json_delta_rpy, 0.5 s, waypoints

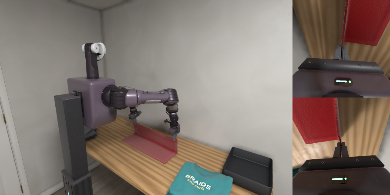R 606 -258 132, 15 0 -99, 99 -2 15, 3. L 617 227 133, 14 0 -99, -99 2 -14, 3. Base. Camera -413 -844 779, 73 64 -24, 66 -75 0

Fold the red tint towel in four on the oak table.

{"right": {"position": {"x": -37.7, "y": -0.3, "z": -5.5}, "rotation": {"roll": -0.3, "pitch": -3.6, "yaw": -0.6}, "grip": 0.00}, "left": {"position": {"x": -31.2, "y": 0.6, "z": -6.0}, "rotation": {"roll": -0.1, "pitch": -3.8, "yaw": -0.6}, "grip": 0.00}, "base": {"forward": 0.0, "left": -0.1, "turn_left": 0.0}}
